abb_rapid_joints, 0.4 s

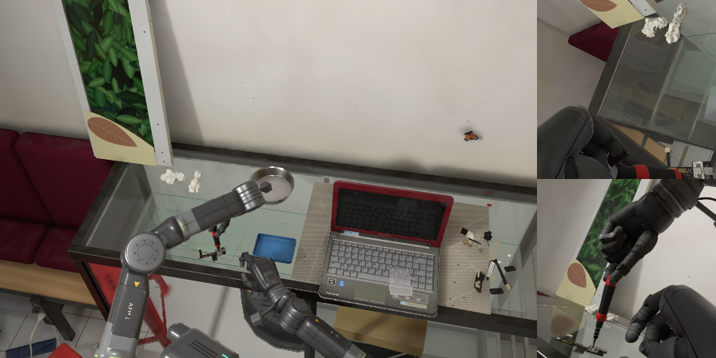R joints 46 31 -61 110 2 -22 72, 497 61 46, 38 72 -57, 62 26 74, 6, tips 17 32 106, 18 62 107, 7 44 75, -10 40 66, -21 39 60. L joints 114 4 -118 55 90 -109 95, 559 150 126, -27 17 -95, -47 -88 -2, 3, tips 16 -33 124, 16 -59 125, 7 -44 65, -10 -43 58, -22 -41 53. Torso joints 372. Camera -336 -265 1422, 64 18 -75, 21 -98 -5
T_ROB_R: MoveAbsJ [46.1,31.3,-61.4,109.8,2.3,-22.2,71.6], vmax, fine, tool0;
T_ROB_R: g_MoveTo 6.2;
T_ROB_R: Set_thumb [17.3,31.7,106.4];
T_ROB_R: Set_index [18.1,62.1,107.4];
T_ROB_R: Set_middle [6.5,43.6,74.6];
T_ROB_R: Set_ring [-9.6,40.5,65.8];
T_ROB_R: Set_little [-21.5,39.0,59.6];
T_ROB_L: MoveAbsJ [113.6,4.1,-117.6,55.2,89.6,-109.0,95.1], vmax, fine, tool0;
T_ROB_L: g_MoveTo 3.3;
T_ROB_L: Set_thumb [15.7,-33.4,124.1];
T_ROB_L: Set_index [15.7,-59.4,124.9];
T_ROB_L: Set_middle [6.7,-44.0,65.0];
T_ROB_L: Set_ring [-10.2,-42.6,58.1];
T_ROB_L: Set_little [-21.9,-41.5,52.8];
Set_torso [371.5];

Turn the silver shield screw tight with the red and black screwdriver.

T_ROB_R: g_MoveTo 6.0;
T_ROB_R: Set_thumb [17.3,31.5,106.4];
T_ROB_R: Set_index [18.1,62.2,107.4];
T_ROB_R: Set_middle [6.5,43.6,74.7];
T_ROB_R: Set_ring [-9.6,40.5,65.9];
T_ROB_R: Set_little [-20.8,39.0,58.8];
T_ROB_L: MoveAbsJ [113.4,4.0,-117.6,55.2,89.5,-108.9,95.3], vmax, fine, tool0;
T_ROB_L: g_MoveTo 0.0;
T_ROB_L: Set_thumb [16.7,-39.3,122.2];
T_ROB_L: Set_index [16.1,-53.8,123.2];
T_ROB_L: Set_middle [6.6,-44.1,65.2];
T_ROB_L: Set_little [-21.5,-41.5,52.9];
